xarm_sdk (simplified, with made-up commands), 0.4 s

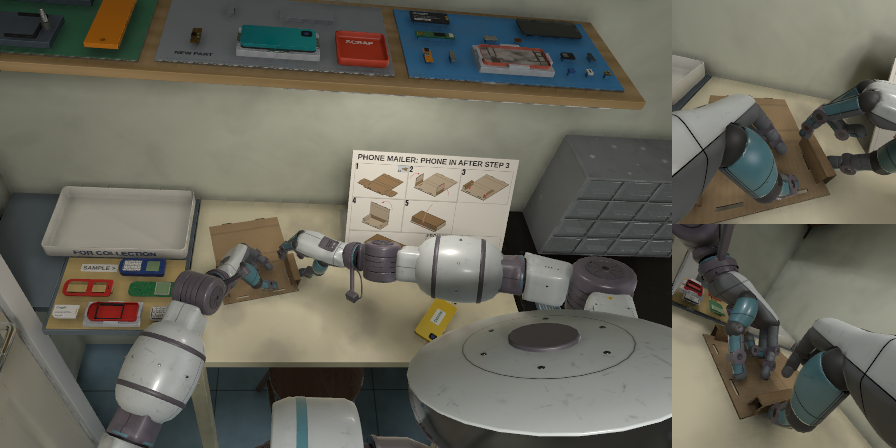R 693 206 45, 25 43 -87, 42 76 49, 27, tips 20 24 153, 22 88 155, 9 54 90. L 669 264 21, 17 -69 -71, -97 -26 2, 20, tips 22 -29 154, 23 -86 155, 9 -54 93. Base. Camera -101 236 1122, 65 -10 -75, -2 -99 11
right.set_servo_cartesian([692.5, 205.6, 45.3, 150.5, 0.4, 150.8])
right.set_gripper_position(190)
right.move_thumb(20.3, 23.6, 153.0)
right.move_index(22.4, 87.6, 154.7)
right.move_middle(8.5, 53.6, 89.8)
left.set_servo_cartesian([668.9, 263.8, 21.2, 178.4, -44.9, -73.9])
left.set_gripper_position(143)
left.move_thumb(22.0, -29.5, 153.5)
left.move_index(22.7, -85.8, 154.6)
left.move_middle(8.8, -54.0, 92.6)
base.move(0.0, 0.0, 0.0)

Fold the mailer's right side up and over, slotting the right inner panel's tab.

right.set_servo_cartesian([692.5, 209.7, 43.6, 150.2, 0.1, 150.7])
right.set_gripper_position(92)
right.move_thumb(25.0, 28.2, 153.1)
right.move_index(22.2, 87.7, 154.7)
right.move_middle(8.3, 54.8, 92.6)
left.set_servo_cartesian([669.3, 259.6, 8.1, 178.2, -44.4, -73.5])
left.set_gripper_position(181)
left.move_thumb(16.2, -24.9, 153.8)
left.move_index(21.4, -87.8, 155.0)
left.move_middle(8.8, -54.2, 92.2)
